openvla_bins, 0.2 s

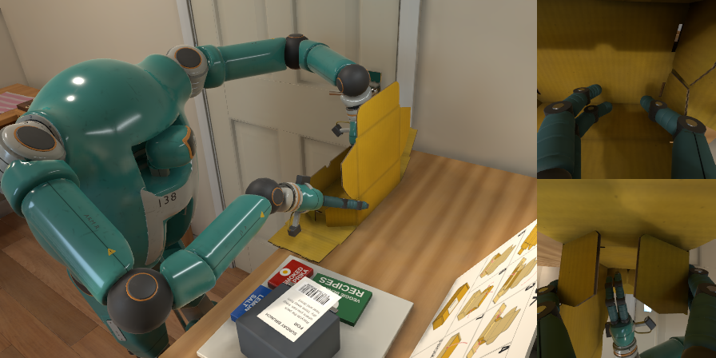R 141 43 1042, 64 4 77, -75 -16 64, 126, tips 0 -86 137, 12 75 145, -12 76 143. L 254 -12 1110, 27 89 36, 64 -45 62, 43, tips 0 27 146, 12 -41 151, -12 -26 147. Base. Camera 1503, -9 -86 -51

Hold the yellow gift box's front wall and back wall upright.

128 128 128 128 128 128 255 128 129 128 128 126 128 128 126 129 113 95 135 122 129 127 82 128 128 128 128 141 126 128 128 128 128 128 128
